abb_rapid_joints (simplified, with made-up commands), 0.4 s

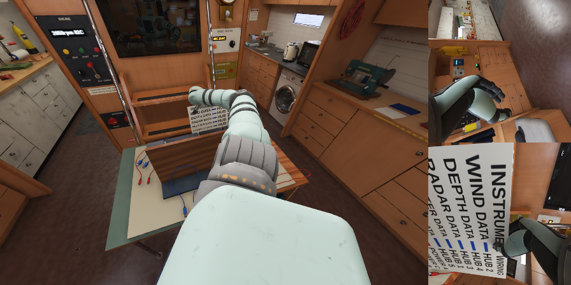R joints 9 83 -23 61 54 -76 54, 274 -827 1113, -54 -45 -71, 63 -78 0, 0, tips 13 41 102, 18 50 105, 3 53 104. L joints -12 21 -10 118 4 -70 6, 380 343 976, 23 63 -74, -94 34 0, 22, tips 12 -22 104, 18 -57 105, 4 -57 105. Torso joints 442. Base. Head -72 45. Camera 17 -81 1578, 22 -67 -70, -95 -31 0
T_ROB_R: MoveAbsJ [9.4,83.3,-23.1,61.0,53.6,-76.0,54.5], v10, fine, tool0;
T_ROB_R: g_MoveTo 0.0;
T_ROB_R: Set_thumb [12.8,40.7,101.9];
T_ROB_R: Set_index [18.2,49.7,104.8];
T_ROB_R: Set_middle [3.2,53.3,103.8];
T_ROB_L: MoveAbsJ [-11.6,21.2,-10.1,118.3,4.3,-70.0,6.1], v10, fine, tool0;
T_ROB_L: g_MoveTo 22.3;
T_ROB_L: Set_thumb [12.3,-22.0,104.2];
T_ROB_L: Set_index [17.7,-56.8,105.1];
T_ROB_L: Set_middle [3.5,-56.9,105.5];
Set_torso [442.3];
Set_base [0.0,0.0,0.0];
Set_head [-72.0,44.7];

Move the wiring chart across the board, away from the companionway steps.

T_ROB_R: MoveAbsJ [2.5,88.7,-20.5,69.4,58.3,-78.9,59.7], v100, fine, tool0;
T_ROB_R: Set_thumb [18.0,68.0,83.4];
T_ROB_R: Set_index [16.1,26.2,92.6];
T_ROB_R: Set_middle [3.6,44.5,100.1];
T_ROB_L: MoveAbsJ [-11.7,21.3,-10.1,118.3,4.3,-69.8,6.1], v10, fine, tool0;
T_ROB_L: g_MoveTo 22.9;
T_ROB_L: Set_thumb [12.4,-21.7,104.2];
T_ROB_L: Set_index [17.7,-57.6,105.3];
Set_head [-71.9,44.7];
